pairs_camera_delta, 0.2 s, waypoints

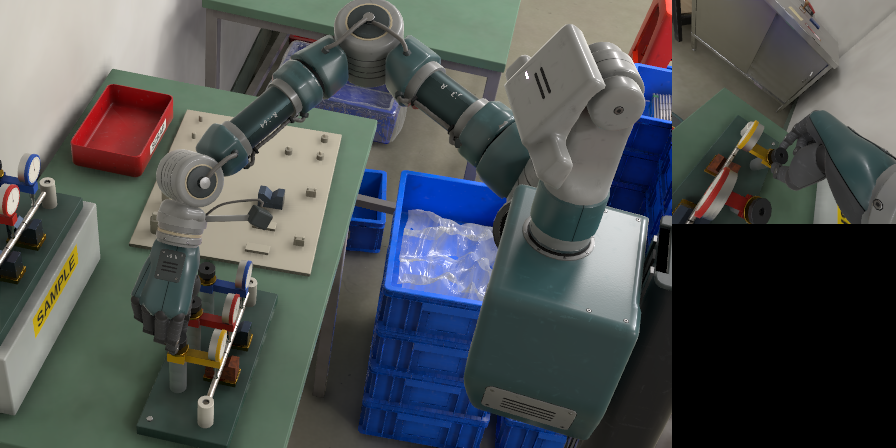R -216 153 1381, -10 74 67, -19 65 -74, 10, tips 15 28 124, 15 64 125, 7 43 71, -10 41 63, -21 39 57. Base. Camera 1183, 10 -74 -67

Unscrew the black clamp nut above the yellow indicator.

position x=+0 y=+1 z=+1 rotation rx=+2.6 ry=-18.5 rz=-17.3 grip=-10 thumb thumb_x=+0 thumb_y=+11 thumb_z=-3 index index_x=+2 index_y=-13 index_z=-4 middle middle_x=+0 middle_y=+0 middle_z=-3 ring ring_x=+0 ring_y=+0 ring_z=-3 little little_x=+1 little_y=+1 little_z=-2 | base forward=+0 left=+0 turn_left=+0.0
